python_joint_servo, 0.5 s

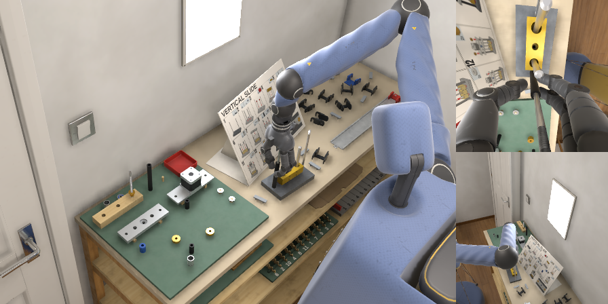R joints 125 48 -128 132 -67 13 -6, 564 -266 967, -4 1 -100, -100 9 4, 16, tips 0 -20 176, 15 19 178, -15 19 178. Torso joints 664. Base. Camera -219 916 2334, 47 -56 -68, -73 -69 6
arm.servo_j([2.185, 0.833, -2.229, 2.301, -1.178, 0.219, -0.113])
arm.gripper.move(0.016)
arm.move_thumb(0.000, -0.020, 0.176)
arm.move_index(0.015, 0.019, 0.178)
arm.move_middle(-0.015, 0.019, 0.178)
torso.move(0.664)
base.move(0.000, 0.000, 0.000)

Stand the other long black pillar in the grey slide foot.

arm.servo_j([2.285, 0.842, -2.186, 2.300, -1.233, 0.344, -0.116])
arm.gripper.move(0.019)
arm.move_thumb(0.000, -0.022, 0.176)
arm.move_index(0.015, 0.020, 0.178)
arm.move_middle(-0.015, 0.020, 0.178)
